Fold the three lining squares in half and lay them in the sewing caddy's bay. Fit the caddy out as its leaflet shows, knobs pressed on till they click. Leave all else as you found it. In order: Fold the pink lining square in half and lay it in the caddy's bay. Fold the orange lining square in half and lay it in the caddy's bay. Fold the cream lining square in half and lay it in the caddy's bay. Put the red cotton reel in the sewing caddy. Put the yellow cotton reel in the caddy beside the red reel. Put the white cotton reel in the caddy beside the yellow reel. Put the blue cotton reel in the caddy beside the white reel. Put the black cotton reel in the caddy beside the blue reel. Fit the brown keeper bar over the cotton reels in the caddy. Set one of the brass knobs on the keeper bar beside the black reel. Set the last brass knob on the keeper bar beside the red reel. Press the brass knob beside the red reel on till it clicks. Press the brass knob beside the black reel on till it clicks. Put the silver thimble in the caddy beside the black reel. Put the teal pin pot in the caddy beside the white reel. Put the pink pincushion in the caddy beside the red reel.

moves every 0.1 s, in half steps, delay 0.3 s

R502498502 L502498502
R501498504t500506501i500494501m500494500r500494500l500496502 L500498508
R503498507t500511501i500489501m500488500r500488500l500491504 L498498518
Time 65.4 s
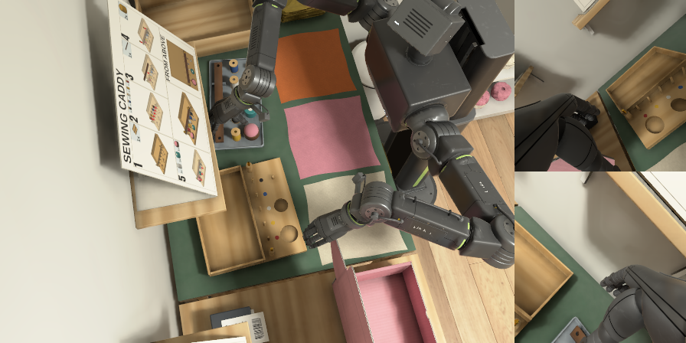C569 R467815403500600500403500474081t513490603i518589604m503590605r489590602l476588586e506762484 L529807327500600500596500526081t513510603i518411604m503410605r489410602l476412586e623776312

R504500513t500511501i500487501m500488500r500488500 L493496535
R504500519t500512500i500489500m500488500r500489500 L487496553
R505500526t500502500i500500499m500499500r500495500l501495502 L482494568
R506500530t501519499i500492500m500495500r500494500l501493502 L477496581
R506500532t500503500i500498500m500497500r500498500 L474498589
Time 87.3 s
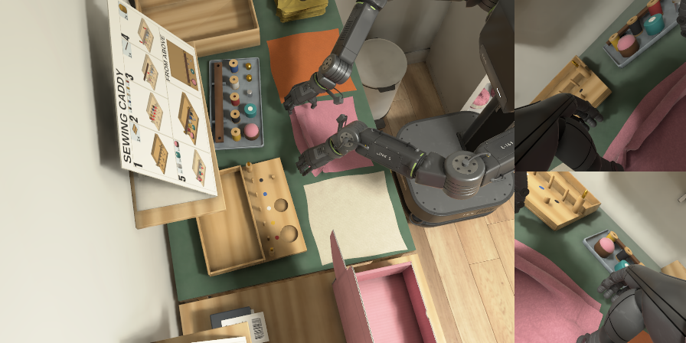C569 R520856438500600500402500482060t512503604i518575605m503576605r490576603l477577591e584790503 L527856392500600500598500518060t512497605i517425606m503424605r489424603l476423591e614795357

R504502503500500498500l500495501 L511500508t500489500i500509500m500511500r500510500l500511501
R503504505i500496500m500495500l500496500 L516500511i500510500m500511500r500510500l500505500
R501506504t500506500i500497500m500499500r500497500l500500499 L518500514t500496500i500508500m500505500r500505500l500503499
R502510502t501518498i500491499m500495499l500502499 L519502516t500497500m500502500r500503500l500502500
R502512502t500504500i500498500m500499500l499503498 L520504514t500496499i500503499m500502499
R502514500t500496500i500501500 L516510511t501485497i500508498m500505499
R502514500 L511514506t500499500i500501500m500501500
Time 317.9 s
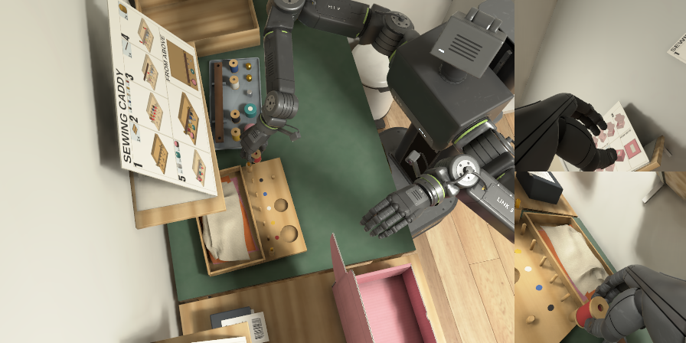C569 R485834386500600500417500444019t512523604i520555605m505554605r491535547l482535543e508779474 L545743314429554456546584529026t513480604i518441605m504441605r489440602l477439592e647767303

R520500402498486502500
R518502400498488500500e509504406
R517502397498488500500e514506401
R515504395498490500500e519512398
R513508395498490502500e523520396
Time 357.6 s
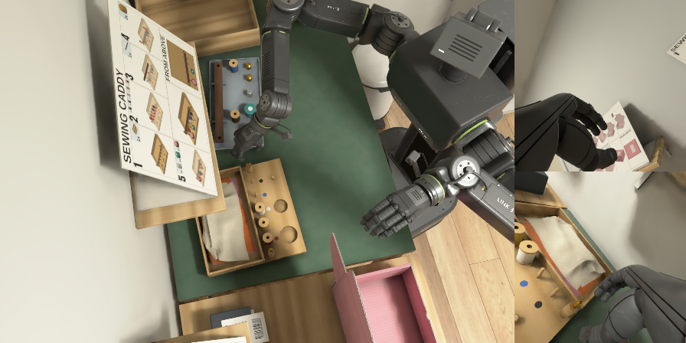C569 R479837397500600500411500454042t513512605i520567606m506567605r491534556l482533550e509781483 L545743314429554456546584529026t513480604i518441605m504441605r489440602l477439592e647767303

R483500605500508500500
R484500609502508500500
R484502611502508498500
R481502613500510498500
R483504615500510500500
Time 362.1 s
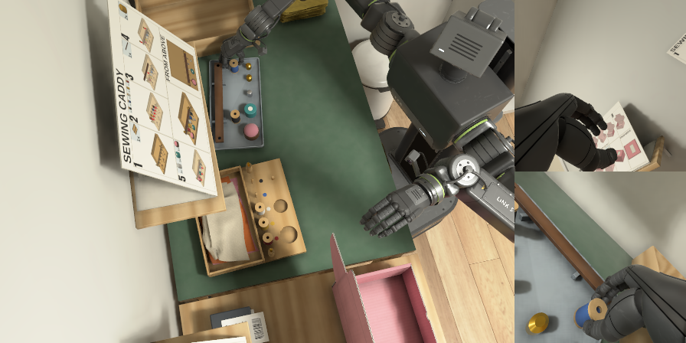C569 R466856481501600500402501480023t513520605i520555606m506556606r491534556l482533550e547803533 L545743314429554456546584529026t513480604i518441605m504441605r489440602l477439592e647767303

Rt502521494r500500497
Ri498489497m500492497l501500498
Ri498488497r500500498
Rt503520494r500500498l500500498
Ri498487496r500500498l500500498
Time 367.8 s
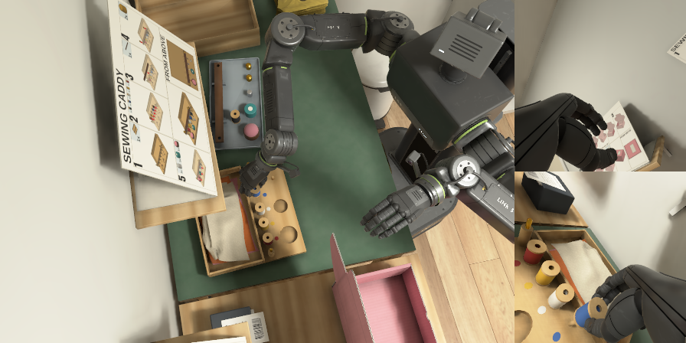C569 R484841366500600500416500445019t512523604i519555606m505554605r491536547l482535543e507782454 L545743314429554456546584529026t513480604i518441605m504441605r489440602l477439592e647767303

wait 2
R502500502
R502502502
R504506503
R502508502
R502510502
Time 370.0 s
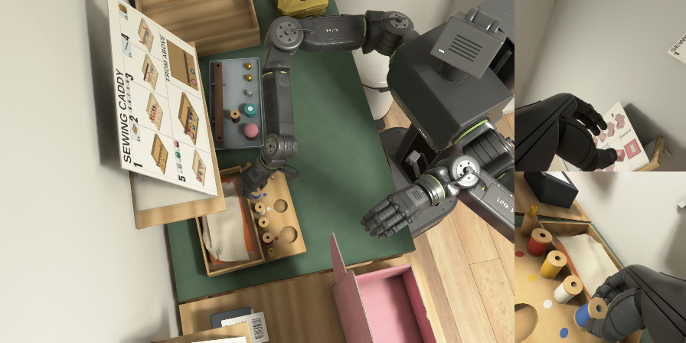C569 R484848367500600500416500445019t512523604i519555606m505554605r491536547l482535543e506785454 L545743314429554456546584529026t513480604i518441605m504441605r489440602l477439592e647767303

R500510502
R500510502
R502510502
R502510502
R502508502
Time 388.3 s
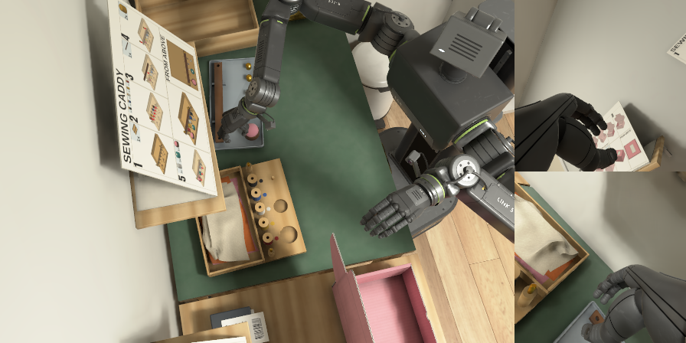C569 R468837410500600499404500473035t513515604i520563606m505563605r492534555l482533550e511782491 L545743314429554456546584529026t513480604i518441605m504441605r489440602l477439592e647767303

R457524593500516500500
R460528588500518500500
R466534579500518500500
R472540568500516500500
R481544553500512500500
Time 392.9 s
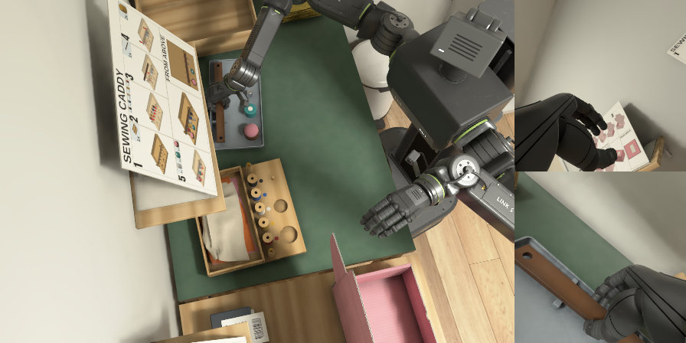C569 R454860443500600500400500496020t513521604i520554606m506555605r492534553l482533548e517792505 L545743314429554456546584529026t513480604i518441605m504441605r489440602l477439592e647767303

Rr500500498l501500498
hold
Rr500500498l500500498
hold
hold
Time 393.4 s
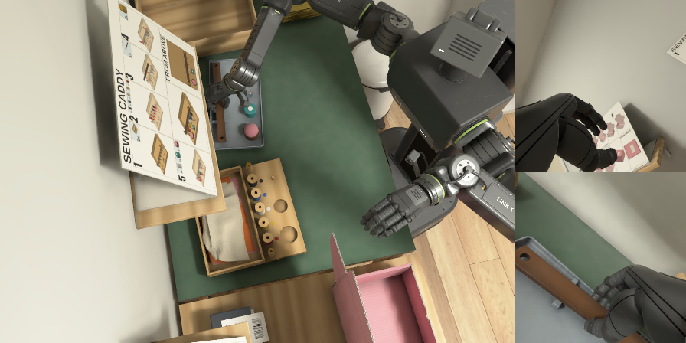C569 R454860443500600500400500496020t512522604i521554606m506555605r492534550l483533546e517792505 L545743314429554456546584529026t513480604i518441605m504441605r489440602l477439592e647767303

R502496500t505535484r499501498l500501499
R502490500
R502484500
R502478500
R502472500t506535484r500501499l500501499
R502468500
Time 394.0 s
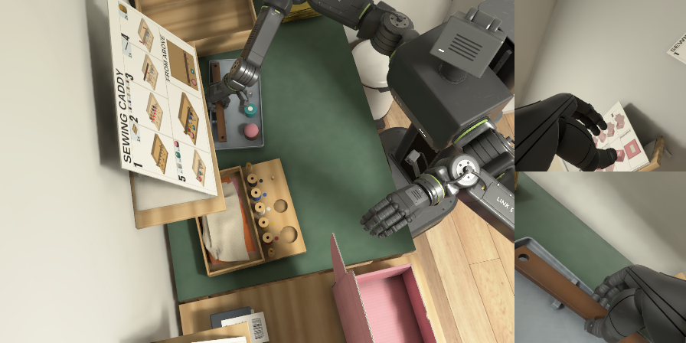C569 R454859443500600500400500496020t512522604i521553606m506555605r491535548l482534544e517792505 L545743314429554456546584529026t513480604i518441605m504441605r489440602l477439592e647767303

R502468500
R502470500
R502478500
R502482500
hold
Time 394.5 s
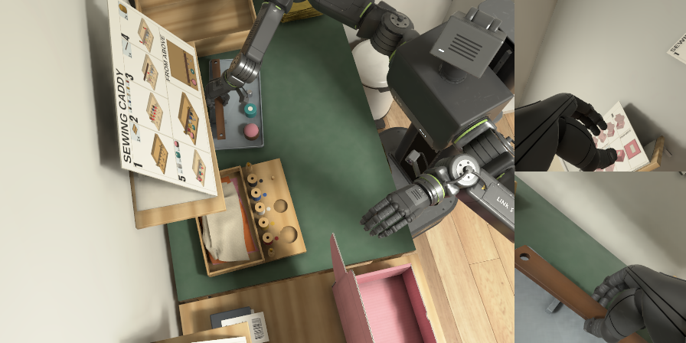C569 R454853443500600500400500496020t513522604i521553606m506554605r492535547l482535543e517791506 L545743314429554456546584529026t513480604i518441605m504441605r489440602l477439592e647767303

hold
hold
hold
R502488498
R505478497500498500500
R506462491t507535484r500501500
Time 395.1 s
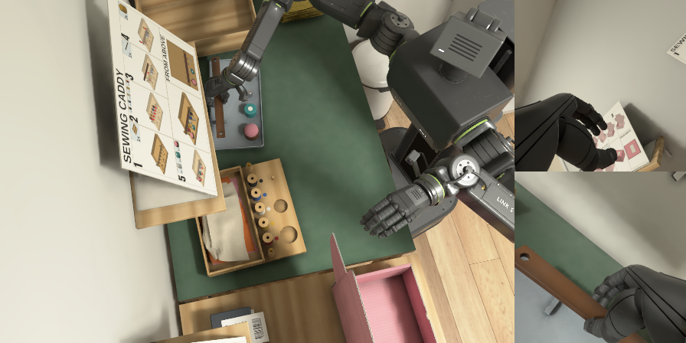C569 R454851443500600500400500496020t513522604i521553606m506554605r492535547l482535543e518790506 L545743314429554456546584529026t513480604i518441605m504441605r489440602l477439592e647767303

R509450487
R513448478500498500500
R516452471500496500500
R520462461500494500500
R524470452500494500500
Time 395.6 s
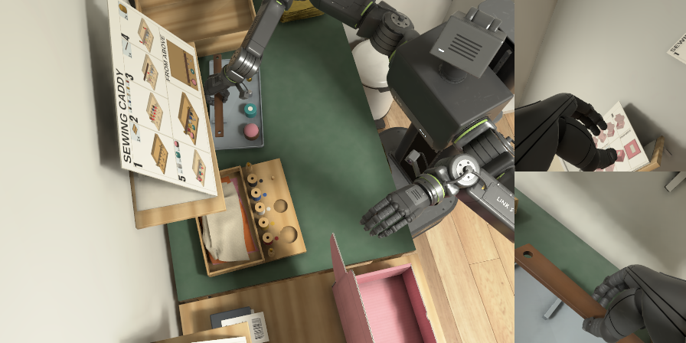C569 R455844441500600500400500495020t515521605i521554606m506554605r492536547l482535543e518788506 L545743314429554456546584529026t513480604i518441605m504441605r489440602l477439592e647767303

R528478440500494500500t503536484m498486494e484478466
R532482433500492500500
R533484425
R534484421500494500500
R535488417500494500500
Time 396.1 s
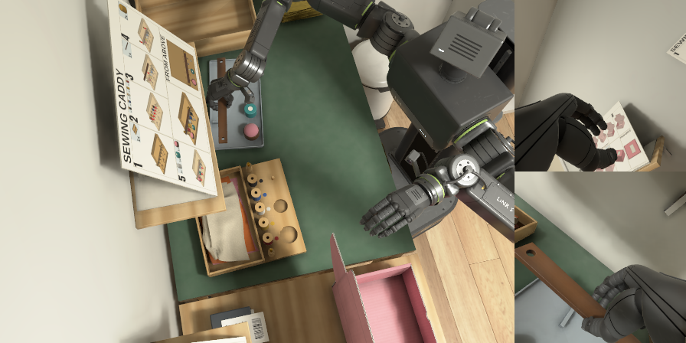C569 R460838430500600500400500491020t515521605i521554606m504553605r492536547l482535543e515785501 L545743314429554456546584529026t513480604i518441605m504441605r489440602l477439592e647767303

R535490417500492500500
R535492417498492500500
R534494421498492500500t502536483
R532498423e486480436
R532498425500494500500e490468427
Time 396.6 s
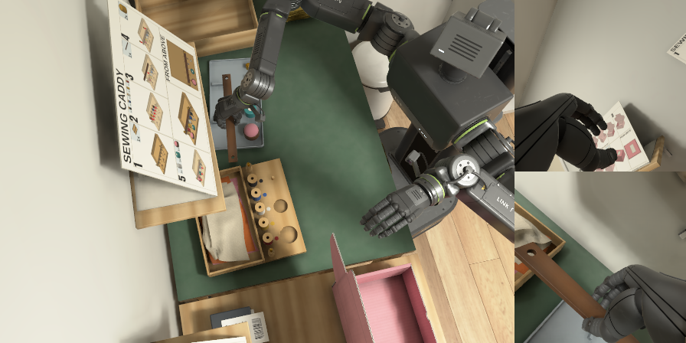C569 R466836413500600500401500486020t515521605i521554606m504553605r492536547l482535543e511781489 L545743314429554456546584529026t513480604i518441605m504441605r489440602l477439592e647767303

R530498424e493470425
R529498426500496502500e494478427
R529498426500496502500
R531498427498496500500
R529500426498496500500e503482425
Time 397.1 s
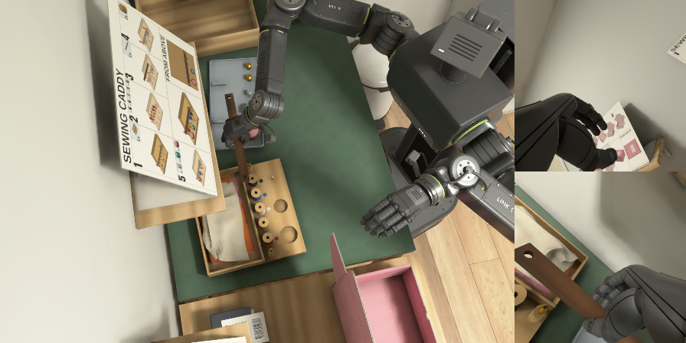C569 R472835397500600500402500482020t513521605i521554606m504554605r492536547l482535543e508776475 L545743314429554456546584529026t513480604i518441605m504441605r489440602l477439592e647767303

R529500426500496500500e508478422
R529498426500496500500e510482422
R529498426500496500500
R527500426498494500500
R527500426
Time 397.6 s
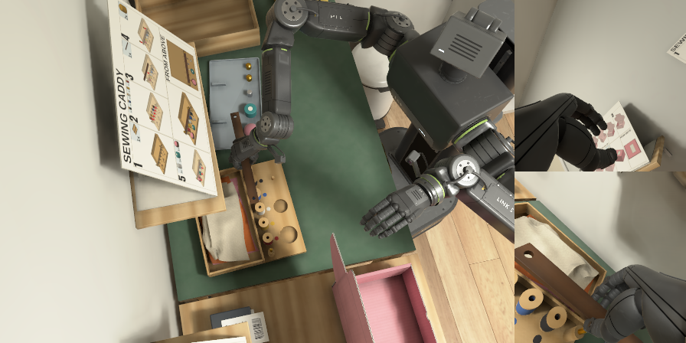C569 R478836381500600500402500480020t513521605i521554606m504554605r492536547l482535543e509773460 L545743314429554456546584529026t513480604i518441605m504441605r489440602l477439592e647767303

R527500428498496502500
R527502428500496502500
R524506429
R524510431t504535484i496479491m501485493
R523516437
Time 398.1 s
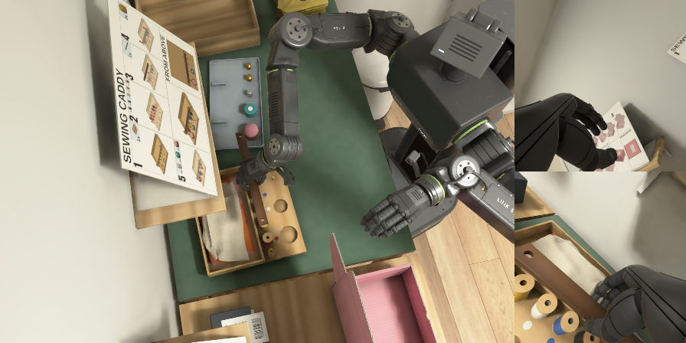C569 R483836365500600500403500477020t513521605i521554606m504554605r492536547l482535543e511774445 L545743314429554456546584529026t513480604i518441605m504441605r489440602l477439592e647767303

R519520447
R515520458
R512516472
R507508485t511535484i490482492m497483492
hold
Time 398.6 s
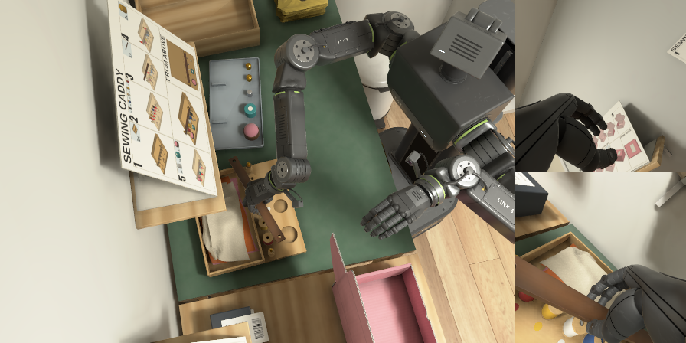C569 R487839352500600500403500476018t508522604i527550605m507556606r492536547l482535543e514778432 L545743314429554456546584529026t513480604i518441605m504441605r489440602l477439592e647767303

Rt513535484i490481491
hold
Rt513536483
Rt510536483i495479491m499485493
hold
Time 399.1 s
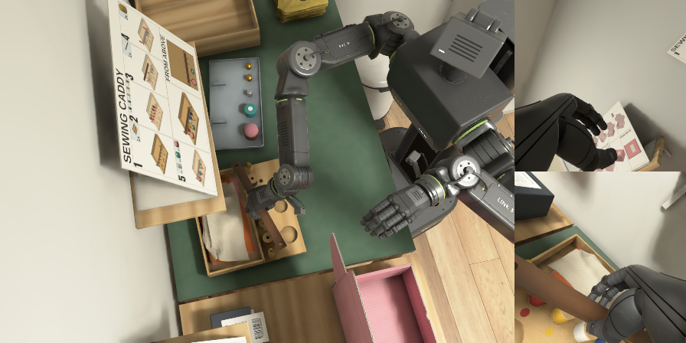C569 R488841350500600500403500476020t512521605i522552606m505554605r492536547l482535543e515779430 L545743314429554456546584529026t513480604i518441605m504441605r489440602l477439592e647767303

Rt500537483i497479491m500490495
R499498504
Rt495535484i500479491m500492496
Rt493533484i504480492
Rt492533485m500491496
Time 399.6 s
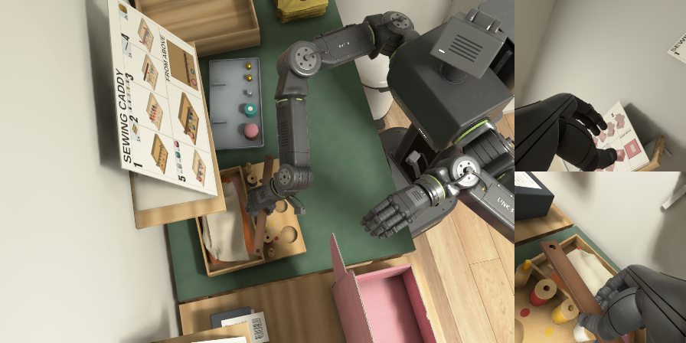C569 R488841350500600500403500476016t524523604i513554606m505550604r492536547l482535543e515779430 L545743314429554456546584529026t513480604i518441605m504441605r489440602l477439592e647767303

Rt491533484i502478491m500490495
hold
Rt497533484i496477490m500485492
hold
R501498504502498500500m500486493
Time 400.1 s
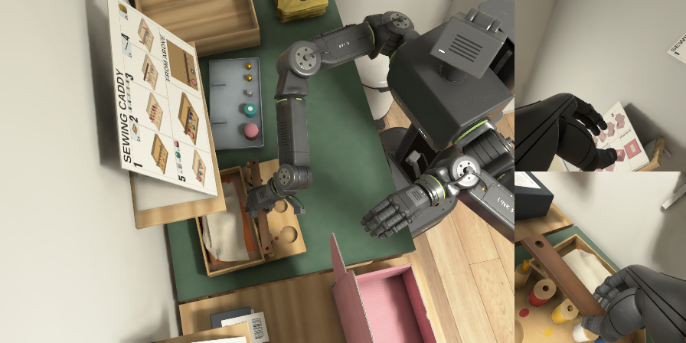C569 R488841350500600500403500476019t516522604i521555606m505554605r492536547l482535543e515779430 L545743314429554456546584529026t513480604i518441605m504441605r489440602l477439592e647767303

R502496502t497535484i496479491m499488494
R502494502504498503500
R500492502505498503500
R500492502507496506500
R500492502507496506500
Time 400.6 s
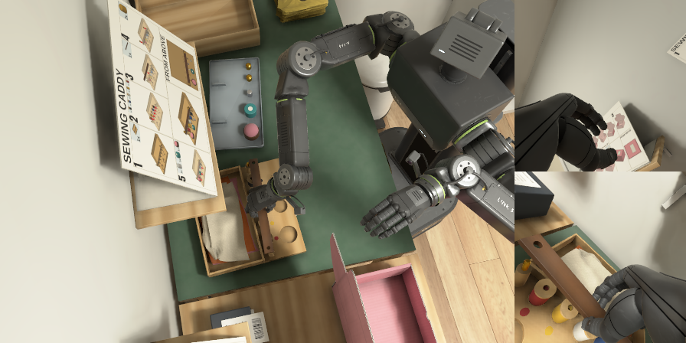C569 R488840350500600501403500476020t515521604i521554606m507553605r492536547l482535543e515779430 L545743314429554456546584529026t513480604i518441605m504441605r489440602l477439592e647767303

R502492502507496506500
R502494502507496504500
R502496502505496503500
R502498502505494503500
R500498502504492503500
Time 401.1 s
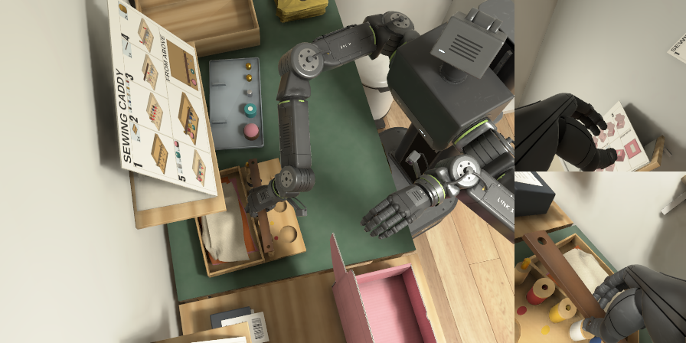C569 R488839350496600506403498474020t515521604i521554606m507553605r492536547l482535543e517778428 L545743314429554456546584529026t513480604i518441605m504441605r489440602l477439592e647767303

R500500502502490502500
R500502502502490502500
R500504502500490500500
R499504504502488500500
R499506504502488500500
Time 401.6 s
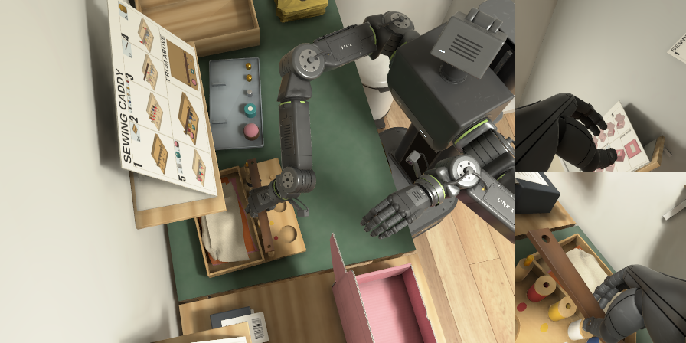C569 R488839350494599509405497470020t515521604i521554606m507553605r492536547l482535543e517778428 L545743314429554456546584529026t513480604i518441605m504441605r489440602l477439592e647767303

R499506504502490500500
R499506504500492500500t497535484m498489495
R499504504500494500500
R500502502500494500500
hold
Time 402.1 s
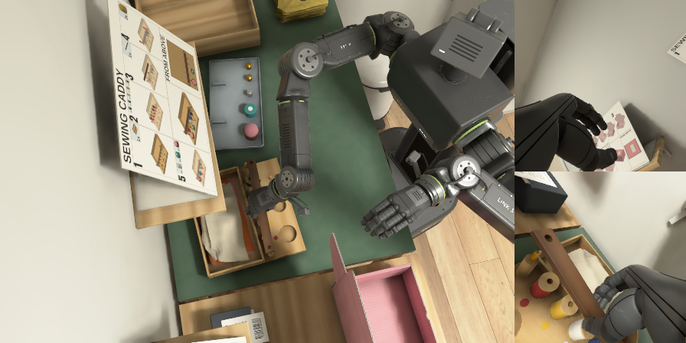C569 R488841350494599509407498464020t515521604i521554606m506553605r492536547l482535543e516778429 L545743314429554456546584529026t513480604i518441605m504441605r489440602l477439592e647767303

hold
hold
R503498505
R505498505
R509498506
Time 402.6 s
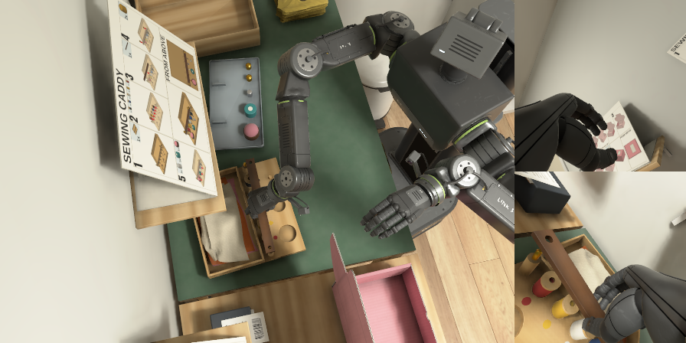C569 R488841350494599509407498462020t515521604i520555606m505553605r492536547l482535543e516778429 L545743314429554456546584529026t513480604i518441605m504441605r489440602l477439592e647767303

R511496506t496535484
R509492506
R505488503
R502482502
R501478504
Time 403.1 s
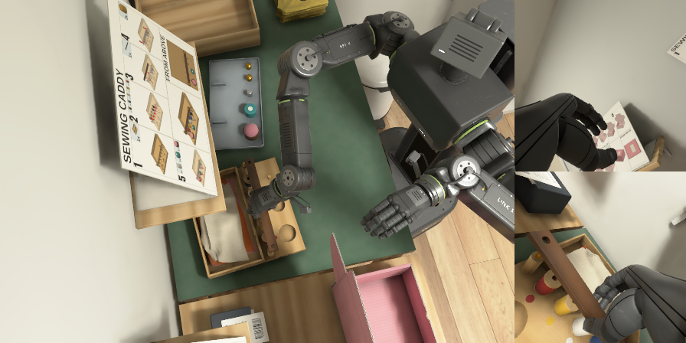C569 R489841350494599509407498462020t513521604i520554606m505553605r492536547l482535543e516778430 L545743314429554456546584529026t513480604i518441605m504441605r489440602l477439592e647767303

R501474504
R501474504
R500478502
R498482502500496502500
R492486500500492502500m500487494
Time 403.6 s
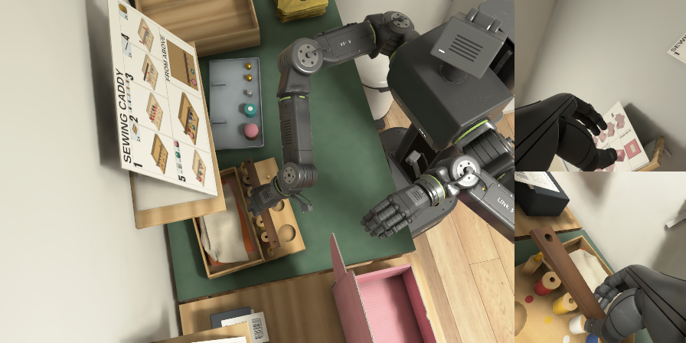C569 R489837351494599509407498462020t512522604i521554606m505554605r492536547l482535543e516776430 L545743314429554456546584529026t513480604i518441605m504441605r489440602l477439592e647767303

R487490502
R485492501500492500500
R485494501500492500500
R487496502500492500500
Rt500535485m499488495
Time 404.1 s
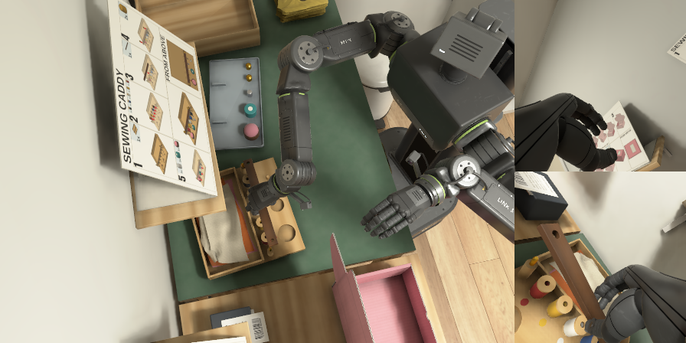C569 R488834351493599509408497460020t511521604i521555606m506554605r492536547l482535543e516775431 L545743314429554456546584529026t513480604i518441605m504441605r489440602l477439592e647767303

R494498501
hold
hold
hold
hold
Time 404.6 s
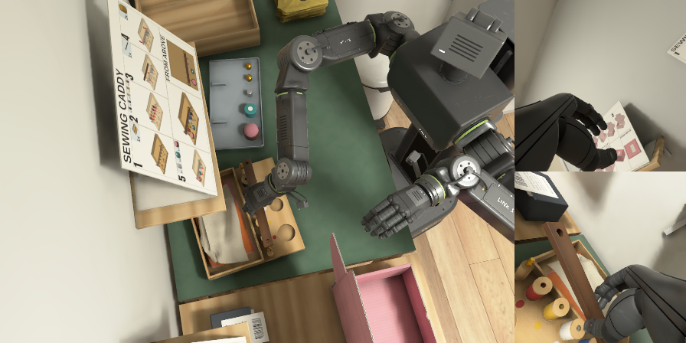C569 R486834350493599509409498458021t513521605i521555606m507553605r492536547l482535543e516775431 L545743314429554456546584529026t513480604i518441605m504441605r489440602l477439592e647767303

hold
hold
Rt500535484
hold
R502500502496498499500
